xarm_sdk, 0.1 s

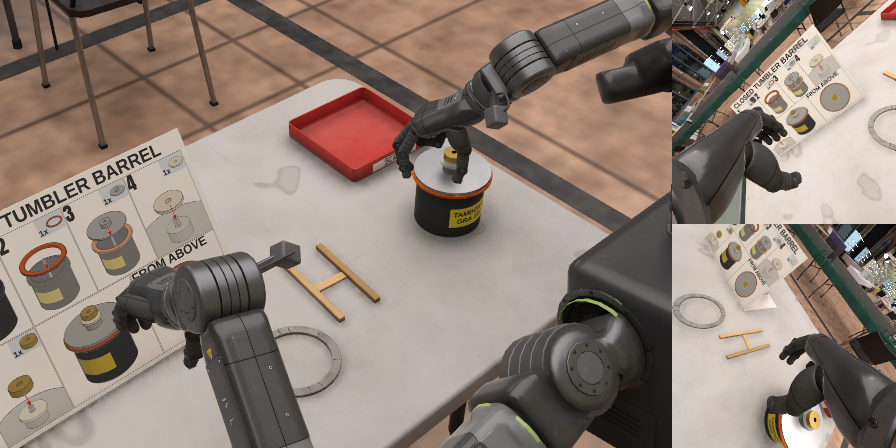R 478 -15 203, 0 2 -100, 83 56 1, 60, tips 14 9 125, 24 84 125, 6 84 125, -10 40 66, -22 39 59. L 420 487 245, 14 4 -99, -99 0 -14, 60, tips 15 -9 125, 21 -84 126, 4 -84 125, -12 -85 122, -27 -87 109. Base. Camera -256 828 1062, 56 -50 -66, -66 -75 1
right.set_servo_cartesian([477.8, -14.6, 202.8, 179.6, -0.8, 124.0])
right.set_gripper_position(531)
right.move_thumb(14.5, 9.2, 124.7)
right.move_index(24.0, 84.1, 125.4)
right.move_middle(6.3, 84.3, 125.0)
right.move_ring(-10.0, 40.5, 66.0)
right.move_little(-21.6, 39.2, 59.1)
left.set_servo_cartesian([419.7, 486.9, 245.5, -172.1, 2.2, -89.9])
left.set_gripper_position(533)
left.move_thumb(15.1, -9.2, 124.6)
left.move_index(20.5, -84.4, 125.7)
left.move_middle(3.8, -84.3, 125.5)
left.move_ring(-12.5, -85.1, 121.7)
left.move_little(-27.2, -87.2, 109.2)
base.move(0.0, 0.0, 0.0)

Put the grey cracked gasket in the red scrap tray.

right.set_servo_cartesian([476.8, -15.2, 204.2, 179.6, -0.8, 124.0])
right.set_gripper_position(532)
right.move_thumb(14.6, 9.3, 124.7)
right.move_middle(6.3, 84.5, 125.0)
right.move_little(-21.1, 39.0, 58.4)
left.set_servo_cartesian([420.2, 485.0, 245.9, -172.1, 2.2, -89.9])
left.set_gripper_position(535)
left.move_index(20.5, -84.6, 125.7)
left.move_middle(3.8, -84.6, 125.4)
left.move_ring(-12.4, -84.7, 121.3)
left.move_little(-27.1, -87.4, 109.4)
base.move(0.1, -0.1, 0.0)
